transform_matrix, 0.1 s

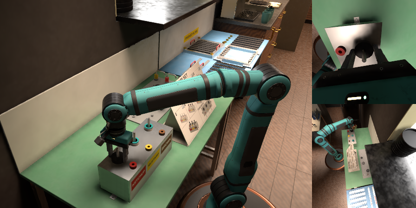R 454 322 946, 0 0 -100, 99 15 0, 53. Base. Camera -27 892 1666, 41 -73 -54, -86 -51 3
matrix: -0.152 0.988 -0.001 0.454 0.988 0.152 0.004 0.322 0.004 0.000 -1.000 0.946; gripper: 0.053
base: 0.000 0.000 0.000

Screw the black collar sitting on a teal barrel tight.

matrix: -0.002 1.000 -0.001 0.454 1.000 0.002 0.003 0.322 0.003 -0.001 -1.000 0.948; gripper: 0.043
